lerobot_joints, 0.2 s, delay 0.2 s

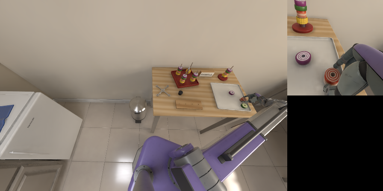R joints 43 80 297 43 -61 -35, 744 -453 31, 12 42 -90, 97 -25 0, 22, tips 15 20 123, 15 77 123, 7 36 86, -8 32 78, -18 32 70. Torso joints 706. Base. Camera 20 194 811, 49 19 -85, 36 -93 0
{"j1.pos": 43.1, "j2.pos": 79.6, "j3.pos": 297.2, "j4.pos": 43.1, "j5.pos": -60.7, "j6.pos": -35.0, "grip.pos": 23, "thumb_x.pos": 15.5, "thumb_y.pos": 19.9, "thumb_z.pos": 122.6, "index_x.pos": 15.4, "index_y.pos": 77.1, "index_z.pos": 123.2, "middle_x.pos": 6.6, "middle_y.pos": 36.2, "middle_z.pos": 86.3, "ring_x.pos": -8.5, "ring_y.pos": 31.7, "ring_z.pos": 78.0, "little_x.pos": -18.4, "little_y.pos": 32.4, "little_z.pos": 70.2, "t1.pos": 705.7, "forward.pos": 0.0, "left.pos": 0.0, "turn_left.pos": 0.0}

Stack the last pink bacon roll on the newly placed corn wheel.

{"j1.pos": 43.0, "j2.pos": 79.6, "j3.pos": 296.6, "j4.pos": 43.1, "j5.pos": -60.6, "j6.pos": -35.0, "grip.pos": 18, "thumb_x.pos": 15.5, "thumb_y.pos": 24.5, "thumb_z.pos": 122.6, "index_x.pos": 15.4, "index_y.pos": 77.4, "index_z.pos": 123.2, "middle_x.pos": 6.6, "middle_y.pos": 36.3, "middle_z.pos": 86.5, "ring_x.pos": -8.5, "ring_y.pos": 31.6, "ring_z.pos": 77.6, "little_x.pos": -17.8, "little_y.pos": 32.8, "little_z.pos": 70.1, "t1.pos": 705.7, "forward.pos": 0.0, "left.pos": 0.0, "turn_left.pos": 0.0}
